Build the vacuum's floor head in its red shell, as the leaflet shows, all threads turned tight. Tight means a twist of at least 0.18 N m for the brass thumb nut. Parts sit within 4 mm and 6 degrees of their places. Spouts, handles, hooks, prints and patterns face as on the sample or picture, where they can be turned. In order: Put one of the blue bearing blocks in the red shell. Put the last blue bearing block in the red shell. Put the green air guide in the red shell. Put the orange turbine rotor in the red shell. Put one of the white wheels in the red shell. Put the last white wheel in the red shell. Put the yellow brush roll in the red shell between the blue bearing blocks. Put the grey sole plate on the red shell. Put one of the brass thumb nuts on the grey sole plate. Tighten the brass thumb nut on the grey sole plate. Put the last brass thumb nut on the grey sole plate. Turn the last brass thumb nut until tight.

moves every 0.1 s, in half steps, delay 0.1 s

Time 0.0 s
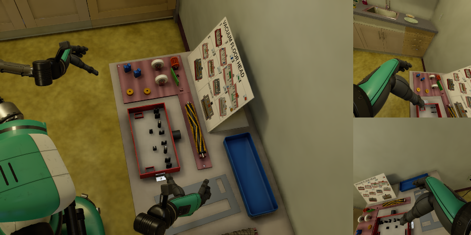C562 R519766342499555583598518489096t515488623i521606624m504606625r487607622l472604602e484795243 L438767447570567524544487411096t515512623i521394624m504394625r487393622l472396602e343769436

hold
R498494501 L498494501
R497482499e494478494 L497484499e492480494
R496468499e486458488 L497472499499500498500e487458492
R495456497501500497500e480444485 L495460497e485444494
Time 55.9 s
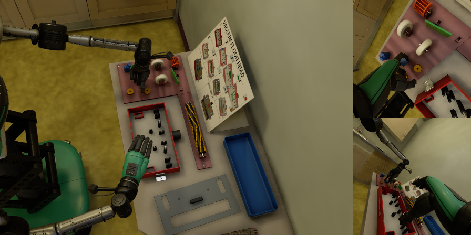C562 R479804378514577563517436575096t515488623i521606624m504606625r487607622l472604602e393789304 L480838465494577437515438423030t515456623i529366602m507456568r489367610l479460555e403768473

Li500497495r501495495
Li499491492r498492493
Li498491492r495494495
Li497492492r493496496
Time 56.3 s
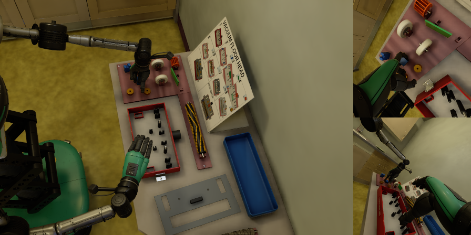C562 R479804378514577563517436575096t515488623i521606624m504606625r487607622l472604602e393789304 L480838465494577437515438423033t515456623i529360596m507456568r488364607l479460555e403768473

Li499496496r496495495
Li500501503
Lr501495495
Lr500496496
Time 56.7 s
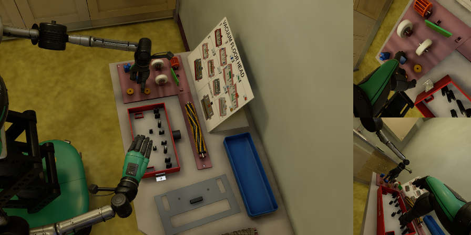C562 R479804378514577563517436575096t515488623i521606624m504606625r487607622l472604602e393789304 L480838465494577437515438423035t515456623i527355591m507456568r482359602l479459555e403768473

Li499503505r500497496
Lr499497496
Lr499496496
Li500501502
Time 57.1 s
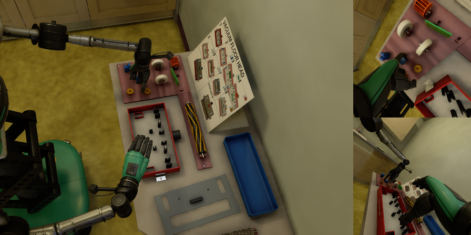C562 R479804378514577563517436575096t515488623i521606624m504606625r487607622l472604602e393789304 L480838465494577437515438423034t515456623i527358598m507456568r483357600l479459555e403768473

Lr500497496
Lr500501501
L500496500i500499500
L500490500i500498498
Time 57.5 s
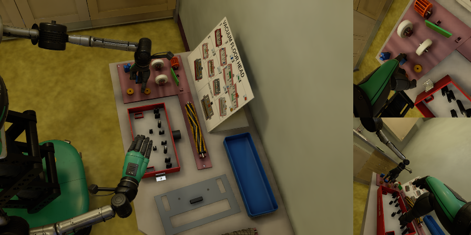C562 R479804378514577563517436575096t515488623i521606624m504606625r487607622l472604602e393789304 L480838465494577437515438423033t515456623i527359599m507456568r482353595l479459555e403768473

L498480501i500498497
L498474501i500497496
L498464501i500497496
L499458503499502498500
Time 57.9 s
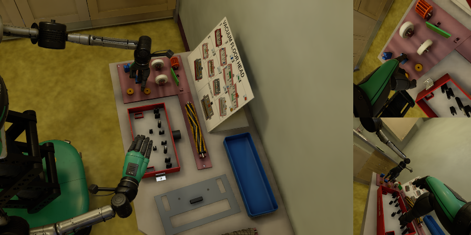C562 R479804378514577563517436575096t515488623i521606624m504606625r487607622l472604602e393789304 L480835465494577437515438423034t515456623i527358599m507456568r482355597l479459555e402768475

L498466513500512487500i500497496
L494478525501520477500
L490482528501524472500
L490484528501524472500i501497496
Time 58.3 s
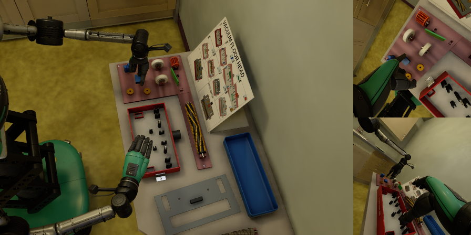C562 R479804378514577563517436575096t515488623i521606624m504606625r487607622l472604602e393789304 L480828467496578438503438422035t515456623i526356596m507456568r482355597l479459555e397772482

L492484528501526472500
L492484528501526472500i500498498
L492482528499524473500e456508544
L492482528499524473500i500501501e457506542
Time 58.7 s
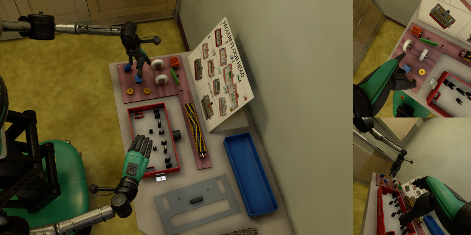C562 R479804378514577563517436575096t515488623i521606624m504606625r487607622l472604602e393789304 L478825473500580439475441423036t515456623i527353593m507456568r482355597l479459555e387776492

L492482528501524472500i500502503e456506538
L492486526502524474500i500503503
L492490528501524472500
L492496528501524472500i500501501
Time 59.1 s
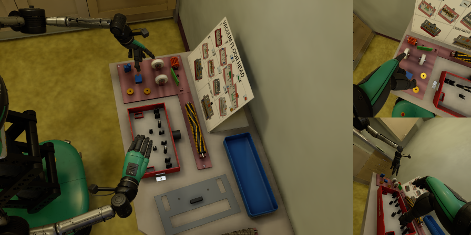C562 R479804378514577563517436575096t515488623i521606624m504606625r487607622l472604602e393789304 L476821479504580440450449430035t515456623i527355596m507456568r482355597l479459555e377778500

L492500528501524472500
L492500528501524472500
L492500528499524473500
L492500528499524473500
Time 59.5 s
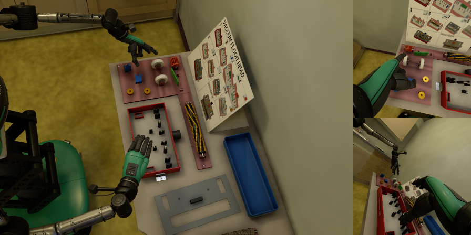C562 R479804378514577563517436575096t515488623i521606624m504606625r487607622l472604602e393789304 L475821485509579439429463441035t515456623i527356596m507456568r482355597l479459555e368779505

L492500528501524472500
L492502528501524472500
L492500528501524472500
L492500528501524472500
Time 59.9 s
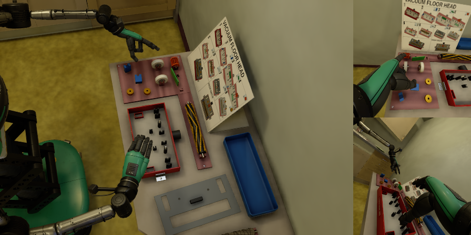C562 R479804378514577563517436575096t515488623i521606624m504606625r487607622l472604602e393789304 L473821491513577438413479456035t515456623i527356597m507456568r482355597l479459555e361780507

L490500528501526472500
L492500526502522474500
L496500514501514485500
hold
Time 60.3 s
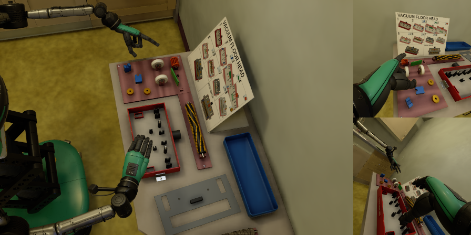C562 R479804378514577563517436575096t515488623i521606624m504606625r487607622l472604602e393789304 L472821497517575436404499473035t515456623i527356597m507456568r482355597l479459555e358781507

hold
hold
L498500501
L497500503 B501499500
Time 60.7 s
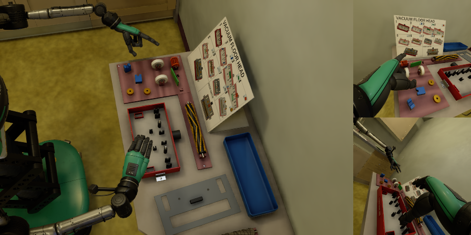C562 R479804378514577563517436575096t515488623i521606624m504606625r487607622l472604602e393789304 L472821497517575436403500474035t515456623i527356597m507456568r482355597l479459555e358781507

L495500504 B501498500
L495500504 B502497500
L493500504 B503496500
L490498508 B504495500
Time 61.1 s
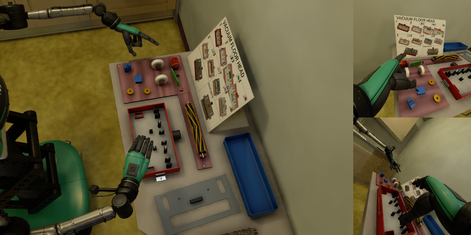C562 R480804377514577563517436575096t515488623i521606624m504606625r487607622l472604602e393789303 L471821497517575436403500474035t515456623i527356597m507456568r482355597l479459555e358781507

L489500510 B504494500
L489500510 B505493500
L487500511e486494509 B505492500
L485500513e485492511 B506492500
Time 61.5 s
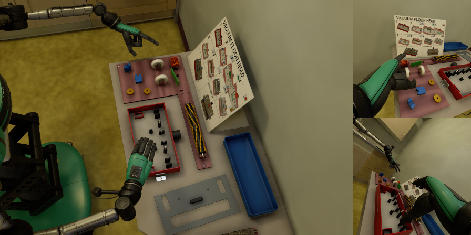C562 R483804375514577563517436575096t515488623i521606624m504606625r487607622l472604602e396789301 L472821497517575436403500474035t515456623i527356597m507456568r482355597l479459555e358781506

L482500514 B506491500
L480498517 B507490500
L480500517 B507489500
L480500515 B508489500
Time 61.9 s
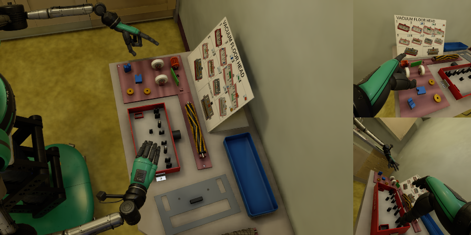C562 R487804372514577563517436575096t515488623i521606624m504606625r487607622l472604602e401789297 L471821497517575436403500474035t515456623i527356597m507456568r482355597l479459555e358779504

L478500518 B508488500
L477498520 B509487500
L475498521 B509487499
L475500521 B509487499
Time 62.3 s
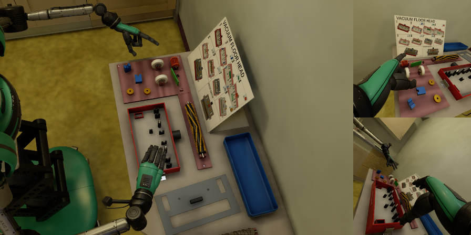C562 R492804368514577563517436575096t515488623i521606624m504606625r487607622l472604602e404789294 L472821497517575436403500474035t515456623i527356597m507456568r482355597l479459555e359779502

L476500523 B509487500
L473502521 B509486500
L473500521 B510486500
L473500521 B510486500
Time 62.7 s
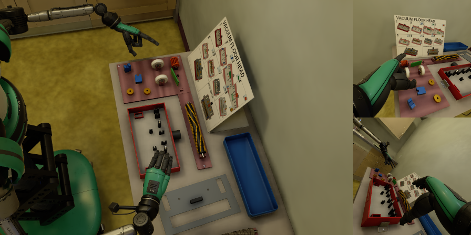C562 R498804363514577563517436575096t515488623i521606624m504606625r487607622l472604602e411789289 L471821497517575436403499474035t515456623i527356597m507456568r482355597l479459555e361777498

L475498521 B510486500
L474500523 B509486500
L473500521499500498500 B509486500
L473500521 B510486500
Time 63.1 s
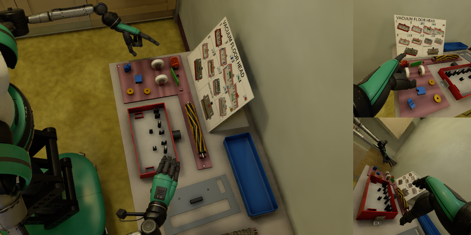C562 R503804358514577563517436575096t515488623i521606624m504606625r487607622l472604602e415789285 L472821497517575436403499474035t515456623i527356597m507456568r482355597l479459555e362776495

L475500521500500500500 B510486500
L477500520 B509487500
L477500520 B508488500
L475500519 B508488500
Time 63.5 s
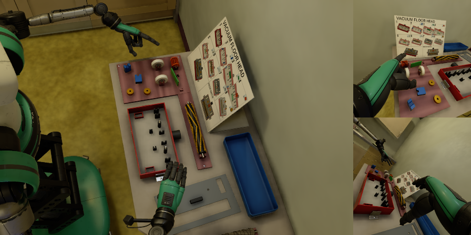C562 R508804354514577563517436575096t515488623i521606624m504606625r487607622l472604602e421789280 L472821497517574436403500474035t515456623i527356597m507456568r482355597l479459555e364775491

L477500518 B508488500
L480500517 B508489500
L482500516e489488506 B507490500
L482500516 B507490499
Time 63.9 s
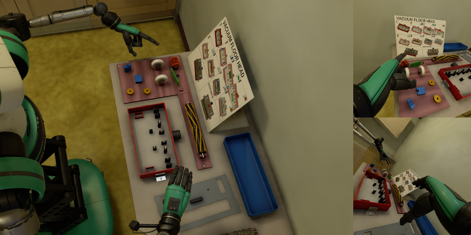C562 R513804350514577563517436575096t515488623i521606624m504606625r487607622l472604602e427789276 L472821497517574435403500474035t515456623i527356597m507456568r482355597l479459555e366773487

L482498514 B506491499
L483500512 B506492500
L487498511 B505493501
L489500510 B505493500
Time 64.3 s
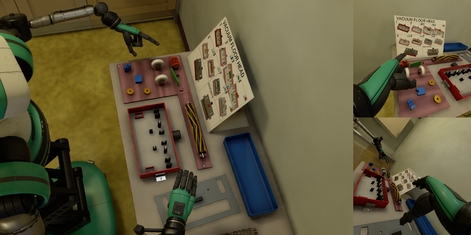C562 R517804347514577563517436575096t515488623i521606624m504606625r487607622l472604602e430789273 L472821497517574435403500474035t515456623i527356597m507456568r482355597l479459555e368772484

L490500509 B504494500
L492500507 B503495500
L492500507 B502497500
B502498500
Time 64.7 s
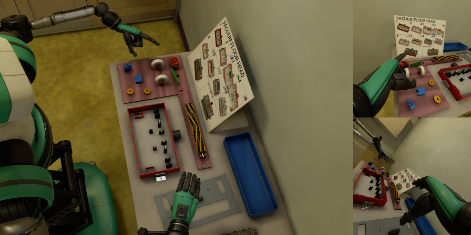C562 R519804345514577563517436575096t515488623i521606624m504606625r487607622l472604602e432789271 L472821497517574435403500474035t515456623i527356597m507456568r482355597l479459555e369772483

L497500503 B501498500
L499500503
hold
hold
